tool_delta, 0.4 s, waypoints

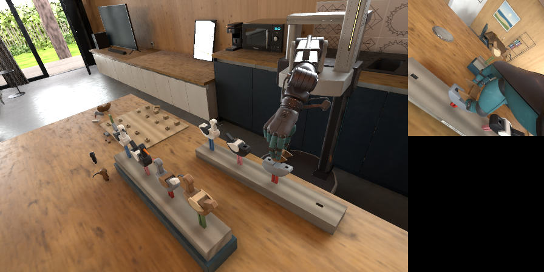R 187 450 557, -11 99 -7, -66 -13 -74, 35, tips 15 20 122, 23 71 123, 6 70 123, -8 28 64, -17 31 56. Base. Camera 1541, -6 54 84, 99 11 0

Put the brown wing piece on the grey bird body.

R500499508500501500485t501511498i500495500m500494498r499501499l500500501 B500500500
